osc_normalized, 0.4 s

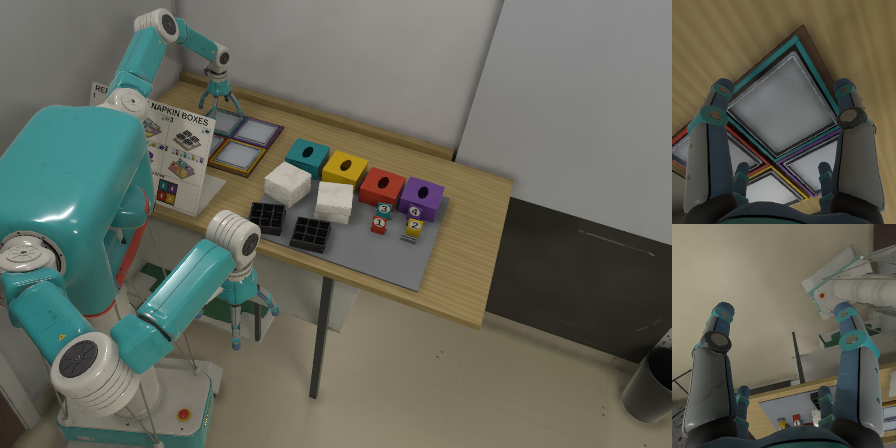R 417 -260 1136, 0 0 -100, -15 99 0, 126, tips 0 -73 124, 73 0 123, 0 73 123, -72 0 123. L 169 787 885, 0 0 -100, 13 99 0, 126, tips 0 72 124, 72 0 123, 0 -73 123, -73 0 123. Base. Camera 554 -893 2023, 3 71 -70, 99 4 9

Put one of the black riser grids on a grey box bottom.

[0.000, 0.000, 0.000, 0.000, 0.000, 0.000, -0.99, 0.000, 0.000, 0.000, 0.000, 0.000, 0.000, 0.000, 0.000, 0.000, 0.000, 0.000, 0.000, -0.001, 0.004, 0.200, 0.000, 0.000, 0.000, -1.00, 0.000, 0.000, 0.000, 0.000, 0.000, 0.000, 0.000, 0.000, 0.000, 0.000, 0.000, 0.000, 0.000, 0.000, 0.000]
